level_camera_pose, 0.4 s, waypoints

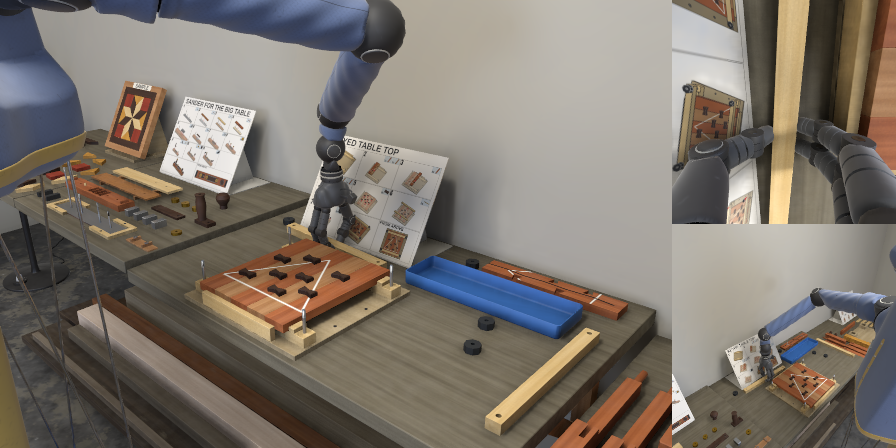R -21 696 1606, 1 100 0, -75 0 -66, 23, tips 0 -23 175, 15 23 177, -15 23 178. Base. Camera 724, -1 37 93, 100 2 0
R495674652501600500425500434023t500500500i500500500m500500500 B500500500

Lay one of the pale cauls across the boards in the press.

R493666649501600500425500434009t500526488i500477492m500477491
